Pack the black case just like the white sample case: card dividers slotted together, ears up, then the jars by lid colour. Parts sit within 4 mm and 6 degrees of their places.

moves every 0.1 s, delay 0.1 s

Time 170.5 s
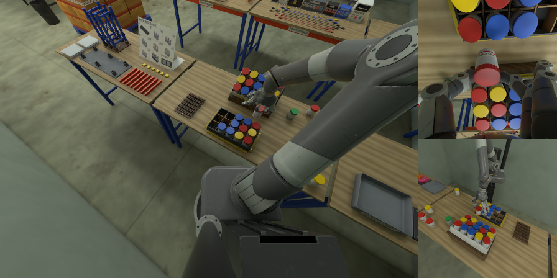C564 R575670390514596522424496565047t500463675i530602674m500533678r470604672e578536303

R451499494500518500500r500497501e475496512
R450500494500515500500
R447500494500513500500r500497501
R447501494500514500500r500496502
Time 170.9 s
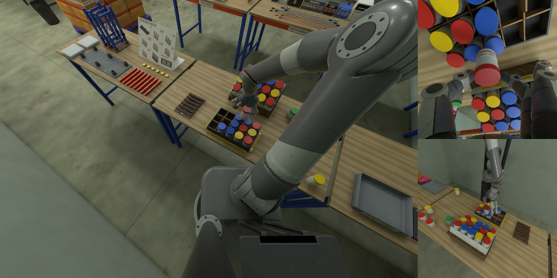C564 R553669387519596518444496583047t500463675i530602674m500533678r470599675e565534309

R450501495499515501500
R461502496499515501500
R473503497500513500500
R484502498500510500500
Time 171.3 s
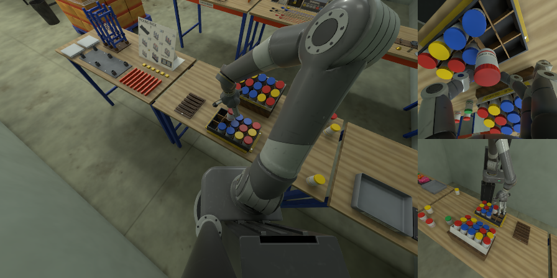C564 R532670385523597512465496594047t500463675i530602674m500533678r470595676e555535316

R492501499500507501500e499504506
R498501500500504501500e502503503
R500501500e501502502
hold
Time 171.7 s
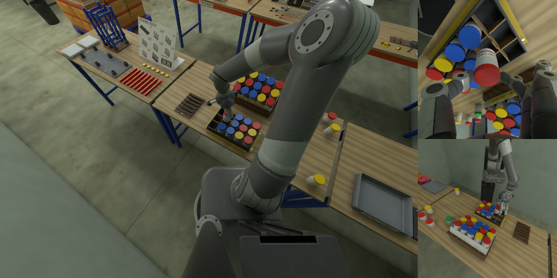C564 R528671384524597510476496597047t500463675i530602674m500533678r470595676e553537319

R499500500500500500500
hold
hold
R501503500501500500500
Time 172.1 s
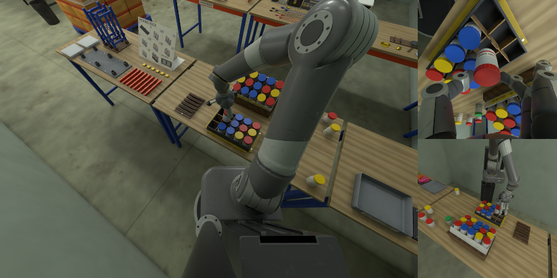C564 R527671384524597509477496597047t500463675i530602674m500533678r470595676e553537319

R501508500
R500512499
R500513499500501500500
R500514500
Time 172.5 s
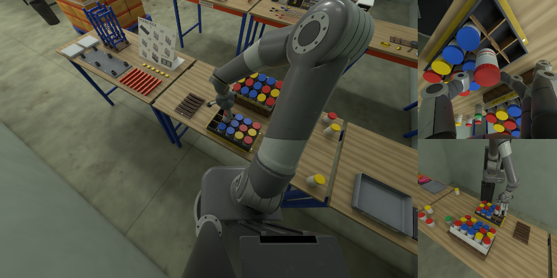C564 R528675384524597510477496597047t500463675i530602674m500533678r470595676e553538321

R500516500
R500518499
R500518500
R500520500
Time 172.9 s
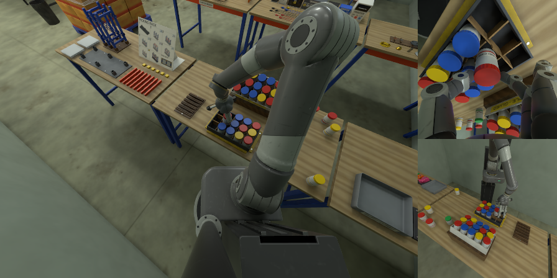C564 R528682384524597510478496597047t500463675i530602674m500533678r470595676e552542326

R500521500e501513514
R500518499
R501512500t500515497i500505497m500478494
R500505500t500505499i500502499m500492498
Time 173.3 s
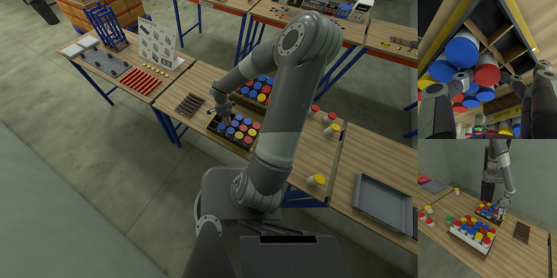C564 R528691384524597510478496597047t500463675i530602674m500533678r470595676e552547331

R499502500t500499500i500501500m500501500
Rt500498500i500499500m500502500
R500500499t500497500m500503500
Rt500496500i500498502m500503500
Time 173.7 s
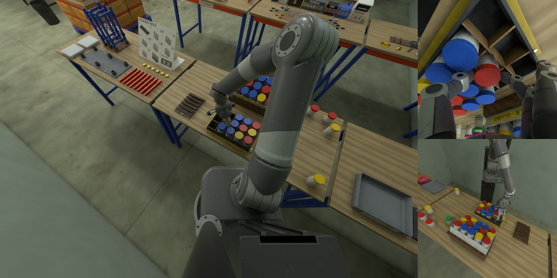C564 R528693384524597510478495597051t500462676i530602674m500536678r470595676e552548333

R500500500t500494500i500510494m500506500r500514492
Rt500496500i500516489r500520488
Ri500517488r500520487
R500499500i500514489r500515490
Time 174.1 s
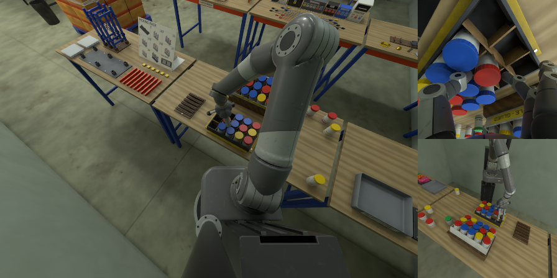C564 R528693384524597510477495597060t500457676i530609669m500541678r470606670e552548333

R500494500i500509492r500510492
R502488498i500505495r500507494
R510482492500500501500i500503497
R521479485r500503497
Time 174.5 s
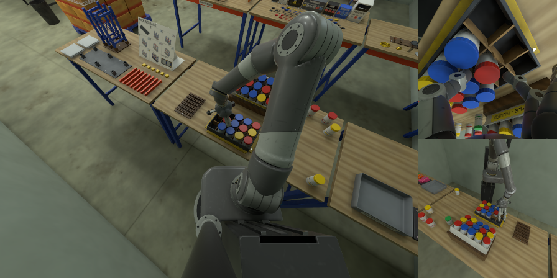C564 R528690384524597510477495597062t500456676i530622659m500542678r470620661e552546331

R531484476500500502500r500503497
R537492470499500502500r500503497
R540497469499500502500r500506494
R541500469499501503500e518488472
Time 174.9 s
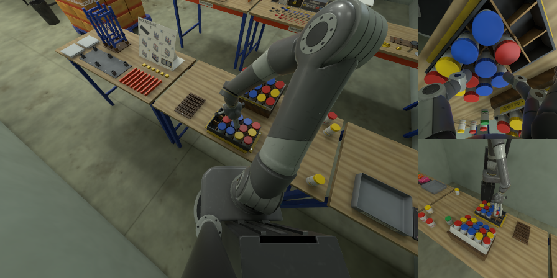C564 R540683374522597510477495597062t500456676i530624657m500542678r470618663e558537318

R541500468e517490472
R541500468499500502500e513490472
R540500468499500502500e512491473
R540500468499500502500e512492474
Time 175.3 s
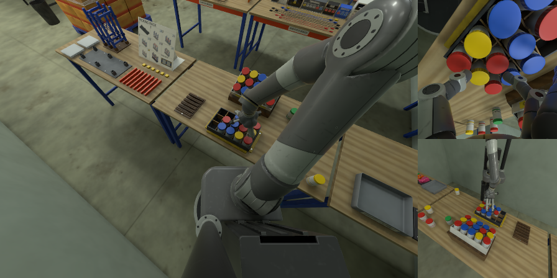C564 R559683360518598510477495597062t500456676i530624657m500542678r470619662e564531304

R541500469499500503500e511494474
R541500469e511495474
R540500468499500502500
R540500468499500502500
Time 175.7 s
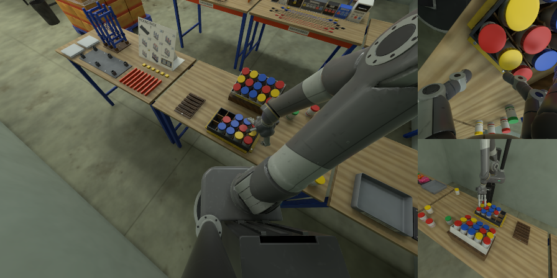C564 R577683346514599509477494597062t500456676i530624657m500542678r470619662e570528292

R541500468499501502500
R540500468499501502500
R540500469499500502500
R540500469499500502500
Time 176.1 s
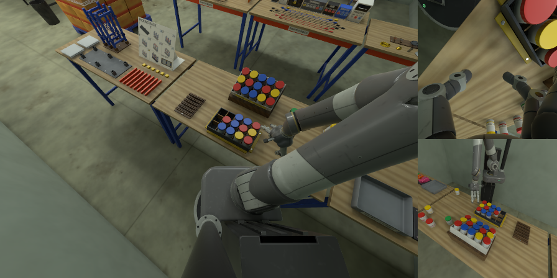C564 R595683331510599508478494597062t500456676i530624657m500542678r470619662e576528280

R541500468499500502500
R541500468499500502500
R540500469499500502500e513507476
R540500468498500502500e509505484
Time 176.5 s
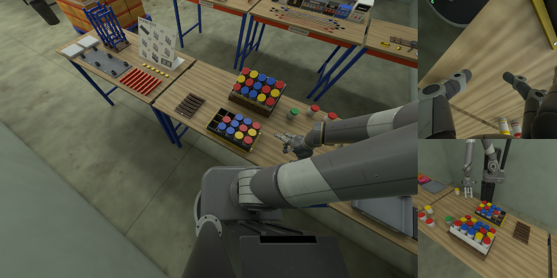C564 R613684317506600507478494597062t500456676i530624657m500542678r470619662e585531266

R540500468e507504490
R540500468499500501500e507504493
R540500468499500502500e509506495
R540501469e511507497
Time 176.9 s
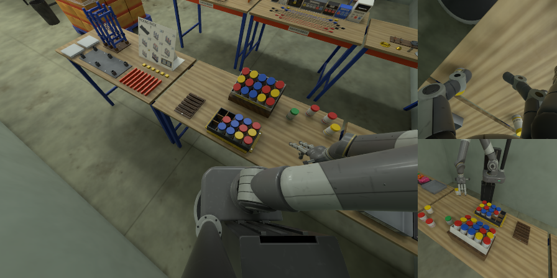C564 R631684303503600506478495597062t500456676i530624657m500542678r470619662e589533260

R537502472499500501500e512508499
R532503475499500502500e513509501
R522505482e511508502
R512505491499500501500e508506503
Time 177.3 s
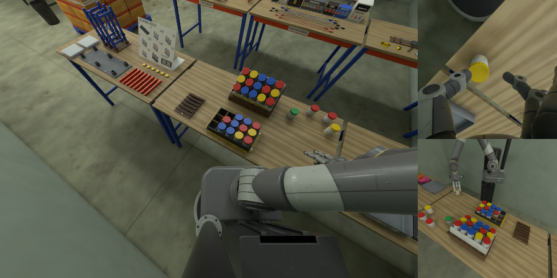C564 R648685290500600505478495597062t500456676i530624657m500542678r470619662e594537258

R505503497e504503503
Re501500502
hold
hold
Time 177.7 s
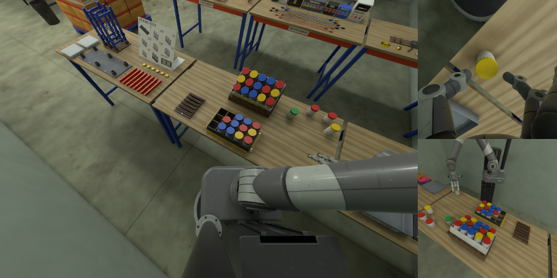C564 R651686287499600505478495597062t500456676i530624657m500542678r470619662e597539259

R499504500
R499508500
R499512500
R499514500t500504500m500496500
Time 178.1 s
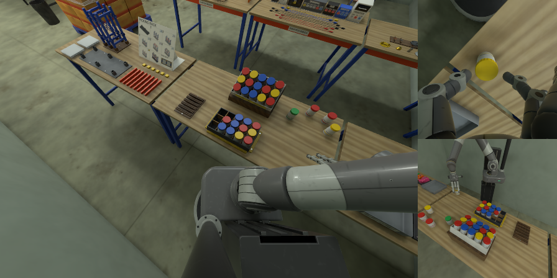C564 R651688287499600504478495597062t500456676i530624657m500542678r470619662e598540259

R499513500t500506500m500494500
R499510500i500498502m500492499r500505496
R499505500t500502500i500501500m500498500r500506495
R500501500t500505500m500496500
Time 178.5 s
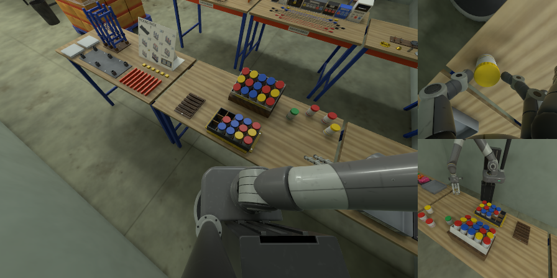C564 R651694287499600504478495597053t500461676i530624657m500537678r470619662e601543260

R500500500t500504500i500501500m500495500r500503497
Rt500511498i500495504m500484497r500498502
Rt500517495i500493506m500474492r500493505
Rt500519495i500490508m500472491r500493506
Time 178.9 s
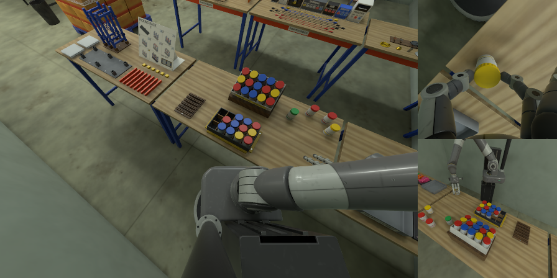C564 R651694287499600504478495597049t500463676i530624658m500534678r470623658e602543260

R500499500t500521494i500493505m500470490r500492506
R500494500i500495504r500492506
R499486501i500498501r500492506
R496474503r500492505
